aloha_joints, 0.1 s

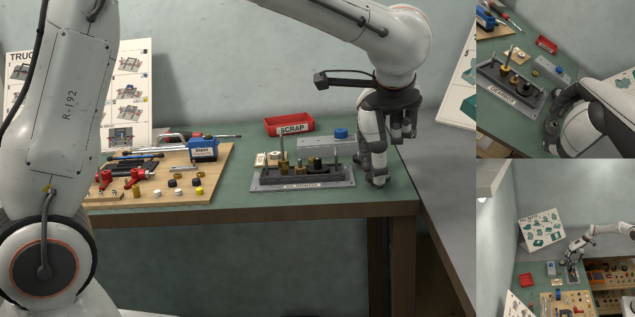R joints 50 17 100 28 60 -103, 527 -357 32, 2 0 -100, 98 19 2, 52, tips 21 29 176, 34 103 178, 8 103 178, -14 59 85, -31 56 77. Torso joints 409. Base. Camera -377 -433 400, 88 33 -34, 31 -94 -11
[0.878, 0.298, 1.753, 0.491, 1.041, -1.790, 0.38, 0.021, 0.029, 0.176, 0.034, 0.103, 0.178, 0.008, 0.103, 0.178, -0.014, 0.059, 0.085, -0.031, 0.056, 0.077, 0.409, 0.000, 0.000, 0.000]

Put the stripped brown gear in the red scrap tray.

[0.877, 0.279, 1.726, 0.454, 1.081, -1.762, 0.38, 0.021, 0.029, 0.176, 0.034, 0.103, 0.178, 0.008, 0.103, 0.178, -0.014, 0.056, 0.091, -0.030, 0.054, 0.081, 0.409, 0.000, 0.000, 0.000]
